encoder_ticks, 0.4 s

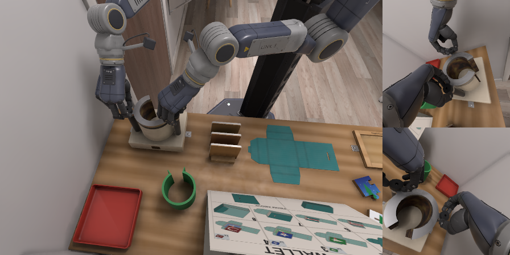R joints 24 44 -54 56 50 -53 -29, 614 -123 168, -1 -1 -100, 76 65 -1, 20, tips 17 30 124, 23 65 125, 6 65 124, -10 41 58, -21 40 53. L joints -31 20 6 78 -5 -61 5, 519 -12 168, -1 0 -100, -94 35 0, 21, tips 15 -30 124, 21 -66 125, 4 -66 125, -12 -61 122, -27 -63 110. Torso joints 743. Base. Camera 704 263 640, -33 -37 -86, -72 69 -2
2327,2545,1439,2689,2620,1440,1720,20,17,30,124,23,65,125,6,65,124,-10,41,58,-21,40,53,1698,2273,2116,2940,1995,1351,2105,21,15,-30,124,21,-66,125,4,-66,125,-12,-61,122,-27,-63,110,743,0,0,2048

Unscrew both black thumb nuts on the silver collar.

2308,2585,1457,2610,2751,1400,1511,6,14,36,122,23,63,124,6,64,124,-10,42,56,-22,42,51,1657,2278,2117,2933,1878,1332,2295,7,17,-38,122,20,-60,124,4,-64,125,-13,-62,122,-27,-64,110,743,0,0,2048
